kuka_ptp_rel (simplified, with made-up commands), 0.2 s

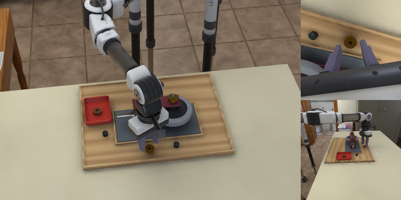R joints 31 94 -93 75 -86 88 -5, 851 65 52, 1 0 -100, 75 -66 1, 40. Torso joints 599. Base. Camera 1763 281 1227, -67 -15 -73, -21 98 -1

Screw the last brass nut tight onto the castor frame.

PTP_REL {A1 -0.16, A2 -1.21, A3 -0.93, A4 0.00, A5 -0.92, A6 -1.20, A7 0.14}
